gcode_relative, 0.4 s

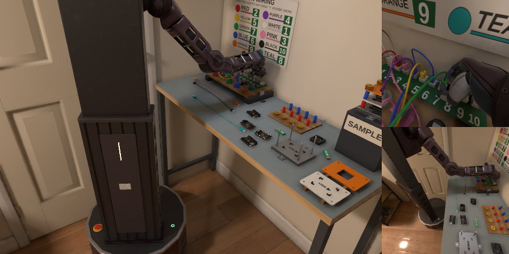R 368 -617 867, 45 27 -85, 55 -84 3, 3, tips 16 28 91, 16 49 92, 6 38 52, -9 36 46, -19 35 43. Base. Camera -1058 -228 1446, 85 -4 -53, -4 -100 1

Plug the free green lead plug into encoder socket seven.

G91 G1 X-0.1 Y0.3 Z-0.3 A-0.8 B1.6 C-0.5 S0.0
